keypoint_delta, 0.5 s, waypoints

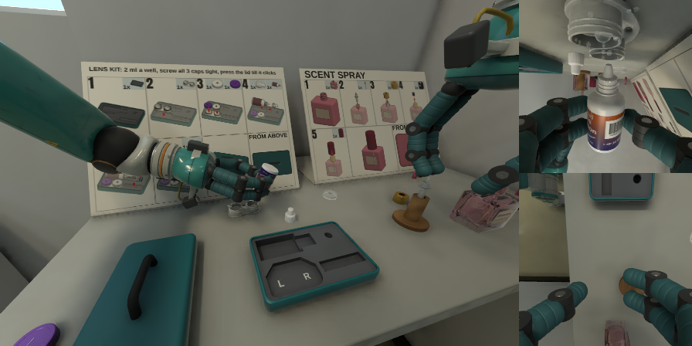R 228 86 181, 0 100 -1, -30 1 95, 32, tips 0 -25 145, 12 24 147, -12 24 147. L 3 150 283, 96 27 11, -11 0 99, 26, tips 0 21 145, 12 -21 146, -12 -21 146. Base. Head -14 26. Camera 216, 0 44 90, 100 0 0

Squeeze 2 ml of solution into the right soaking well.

R499501500503499496499499504t500499500i500500500m500500500 L500500500502500486498500514t500488496i500509497m500509497 B500500500 E500499
